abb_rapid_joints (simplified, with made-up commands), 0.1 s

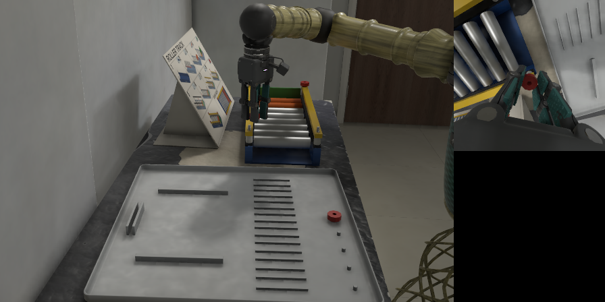R joints 94 55 98 119 -83 -99 -72, 632 -215 902, 0 -1 -100, 69 73 0, 25. Torso joints 479. Base. Camera 720 989 1335, -1 -91 -41, -100 1 1
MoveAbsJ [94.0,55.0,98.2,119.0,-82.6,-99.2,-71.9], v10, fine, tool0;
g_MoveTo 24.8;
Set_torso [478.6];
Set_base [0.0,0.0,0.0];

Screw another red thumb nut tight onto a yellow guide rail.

MoveAbsJ [93.9,54.9,98.0,118.7,-82.8,-99.0,-72.3], v20, fine, tool0;
g_MoveTo 0.7;
